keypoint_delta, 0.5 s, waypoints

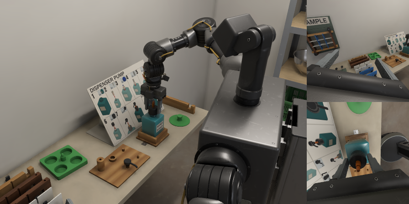R 8 813 1284, 0 100 0, 87 0 -50, 56. L -241 590 503, -56 7 82, 79 36 50, 110. Camera 1758, 1 52 86, 100 -1 0

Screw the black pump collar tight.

R499500500507501417497501584 L500500500
